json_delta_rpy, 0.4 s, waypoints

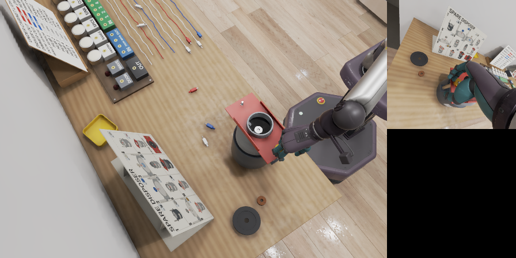R 624 107 240, -1 0 -100, 92 -39 0, 36, tips 15 21 124, 23 71 125, 6 72 126, -10 40 66, -22 39 59. Base. Camera 1023 260 1207, -18 -37 -91, -85 53 -5

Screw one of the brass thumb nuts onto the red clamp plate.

{"arm": {"position": {"x": 9.4, "y": -34.0, "z": 0.9}, "rotation": {"roll": 0.2, "pitch": -0.5, "yaw": 0.1}, "grip": 0.39, "thumb": {"thumb_x": 0.0, "thumb_y": -0.1, "thumb_z": 0.0}, "index": {"index_x": 0.0, "index_y": 0.6, "index_z": 0.2}, "middle": {"middle_x": 0.3, "middle_y": 2.1, "middle_z": 0.4}, "ring": {"ring_x": 0.0, "ring_y": -0.2, "ring_z": -0.5}, "little": {"little_x": 0.8, "little_y": 0.8, "little_z": -0.7}}, "base": {"forward": -0.1, "left": -0.2, "turn_left": 0.0}}
